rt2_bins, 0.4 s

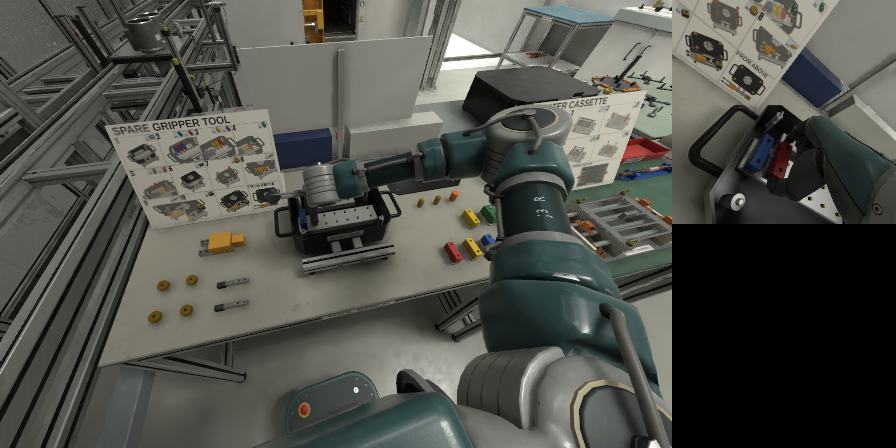R 552 -85 926, 1 1 -100, 100 -8 1, 33, tips 16 13 124, 15 78 125, 6 44 63, -10 42 56, -22 42 51. Base. Head -17 52. Camera 126 -25 1420, 59 -18 -79, -29 -96 0

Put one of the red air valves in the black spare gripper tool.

0 128 128 122 129 130 128 206 128 128 128 128 128 128 128 128 128 128 128 128 128 128 128 128 128 128 128 128
